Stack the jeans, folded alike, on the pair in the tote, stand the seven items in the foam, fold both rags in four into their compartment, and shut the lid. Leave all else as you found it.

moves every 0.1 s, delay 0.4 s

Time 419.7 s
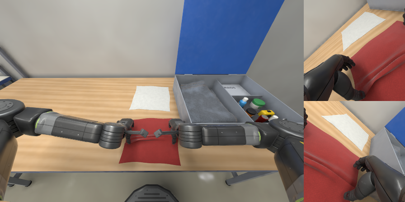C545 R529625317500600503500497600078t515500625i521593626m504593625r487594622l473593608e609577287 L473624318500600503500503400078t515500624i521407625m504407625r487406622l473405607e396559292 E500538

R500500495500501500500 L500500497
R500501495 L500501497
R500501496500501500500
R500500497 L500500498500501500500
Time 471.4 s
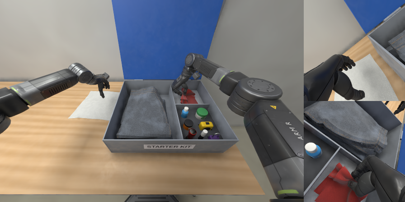C545 R550607376536593499407536502000t516528623i521544623m504543623r488547622l472584610e578551306 L425604381500600503500503400076t515499624i521408625m504408625r487407621l473407608e389552285 E500538

hold
hold
hold
R501498499501500500500t504540480i497481489m501493495r499501500l500498500
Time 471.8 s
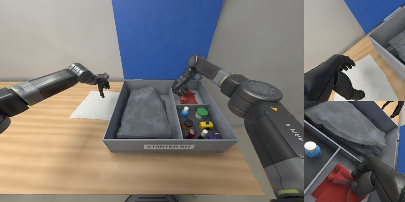C545 R550609376530595499405530502000t516529623i521544623m504543624r488547622l472584610e579553305 L425604381500600503500503400076t515499624i521408625m504408625r487407621l473407608e389552285 E500538

R501497499t502526491i499497497m500505499r499509500l500493500
R501496498t499505500i500516502m500517502r500516500l500489500
R501496498t499497501i500522502m500521502r500518500
Rt498492502i501521500m500519501r501512500l500493499
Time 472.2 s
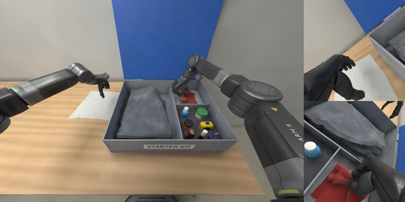C545 R550609376529596499404529502000t516529623i521544623m504543624r488547622l472584610e579553305 L425604381500600503500503400076t515499624i521408625m504408625r487407621l473407608e389552285 E500538

Ri501513500m500511500r500507500l500495499
Rt500497501i500504500m500505500
Ri500499501m500504501
Rm500504501
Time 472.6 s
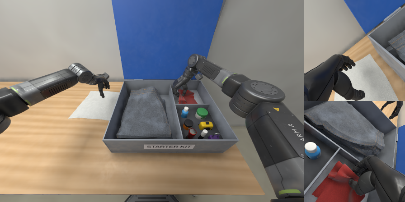C545 R550608376529596500404529502015t516531623i521561625m504562625r487564622l472574610e580553305 L425604381500600503500503400076t515499624i521408625m504408625r487407621l473407608e389552285 E500538

hold
hold
R498498499m500504501
R497497499m499505501
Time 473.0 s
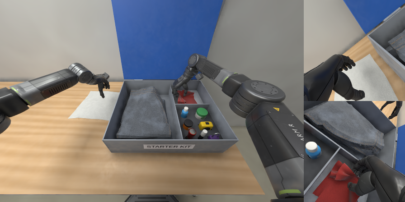C545 R550608376529596500404529502026t515526625i521568626m504566625r487568622l472570609e580553305 L425604382500600503500503400076t515499624i521408625m504408625r487407621l473407608e389552285 E500538

R495495498500500501500
R494493498500500502500
R493492498500500503500
R492492499500500504500m500504501
R491493499500500505500
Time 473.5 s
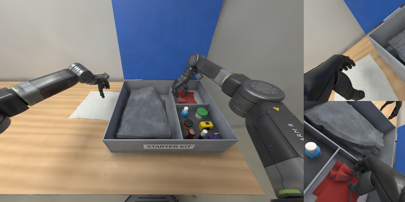C545 R550607376529596500404529502026t515526625i521568626m504567625r487568622l472570609e579552305 L425604382500600503500503400076t515499624i521408625m504408625r487407621l473407608e389552285 E500538

R489493498500499505500
R488494498500499505500m501504501
R489495498500500505500t500498500i500502500m501505501r500502500l501502500
R493495499500500504500
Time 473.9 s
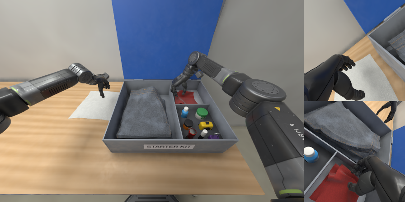C545 R547604376524597500403524502026t515526625i521568626m504567625r487568622l472570609e580552305 L425604382500600503500503400076t515499624i521408625m504408625r487407621l473407608e389552285 E500538

R496493498500500504500m500504501l500502500
R497491498
R500490497m500499500
R501489497m500498499
